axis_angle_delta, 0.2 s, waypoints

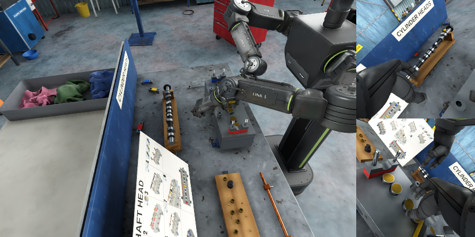R 444 114 149, 0 0 -100, 96 27 0, 31, tips 13 16 105, 20 59 105, 6 60 106, -8 36 47, -18 35 43. L 572 170 184, -3 -9 -100, -96 28 0, 44, tips 13 -11 105, 20 -68 105, 6 -67 105, -9 -33 56, -18 -32 50. Base. Camera 672 728 773, 1 -68 -73, -99 8 -9

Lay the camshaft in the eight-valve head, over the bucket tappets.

right position: 2.1 -1.3 4.8; rotation: 0.72 0.08 -0.68 1.5; gripper: 4.4; thumb: 0.0 -0.5 -0.1; index: 0.0 0.8 0.0; middle: 0.0 0.8 -0.1; ring: 0.0 -0.2 0.5; little: 0.0 -0.1 0.2
left position: 7.3 -2.7 -2.5; rotation: -0.39 -0.01 0.92 8.7; gripper: 4.4; thumb: 0.0 0.0 0.0; index: 0.0 0.0 0.0; ring: 0.0 0.0 0.0; little: 0.0 0.0 0.0
base: 0.0 0.0 0.0
